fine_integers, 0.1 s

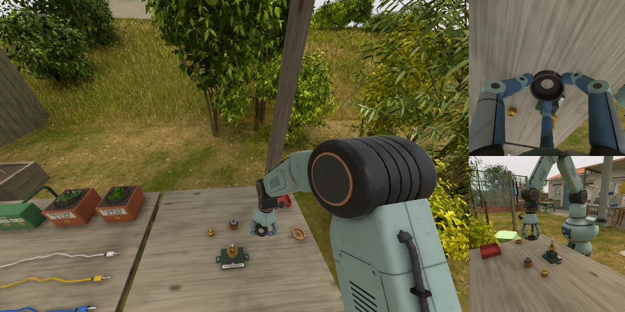R 446 149 912, -1 1 -100, -100 -7 0, 52, tips 0 -33 147, 30 17 146, -30 17 146. Base. Camera 57 220 1576, 80 10 -59, 12 -99 0
44557,14903,91247,-22934,21440,143,5152,0,-3285,14656,2955,1714,14613,-2970,1707,14600,0,0,0

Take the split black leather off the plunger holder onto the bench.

44835,14476,86368,-22935,21418,29,3665,0,-2487,14426,1944,1176,14278,-1970,1128,14328,15,-4,2
